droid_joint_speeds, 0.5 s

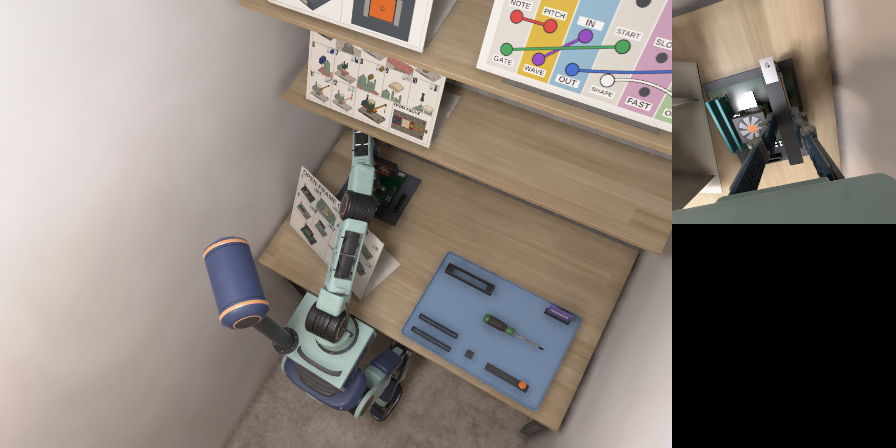R joints -4 56 37 48 -30 83 -59, 652 213 118, 0 1 -100, 100 1 0, 25. Torso joints 260. Base. Camera -139 -499 1800, 26 37 -89, 52 -83 -19

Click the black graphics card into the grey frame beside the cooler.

[0.01, 0.01, -0.01, 0.05, 0.00, -0.05, 0.01, 0.89, 0.000, 0.000, 0.000, 0.000]
